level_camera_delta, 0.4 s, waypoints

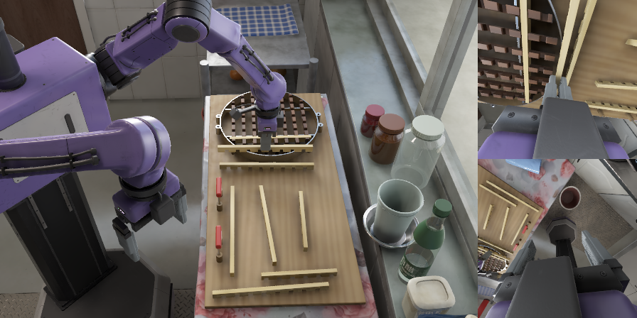R -146 683 475, 0 100 0, -69 0 -73, 94. L 68 992 996, 0 100 0, 1 0 -100, 9. Base. Camera 1074, -1 73 69, 100 1 0

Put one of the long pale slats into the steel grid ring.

R500500500 L515496585501499499491 B500500500
